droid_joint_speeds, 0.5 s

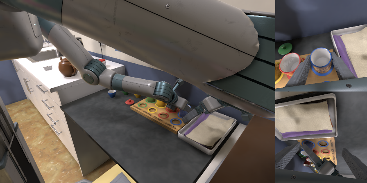R joints 62 39 -90 71 -67 50 103, 650 -181 913, 0 60 -80, -100 0 0, 128. L joints 29 -8 -49 60 -28 -66 73, 713 -32 839, 70 19 -68, 26 -96 0, 59. Torso joints 921. Base. Camera 187 -599 1331, 36 82 -45, 91 -42 -4

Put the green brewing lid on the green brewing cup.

[0.00, 0.00, 0.00, 0.00, 0.00, 0.00, 0.00, 0.00, -0.03, 0.01, 0.00, 0.12, 0.00, -0.08, -0.04, 0.48, 0.000, 0.000, 0.000, 0.000]
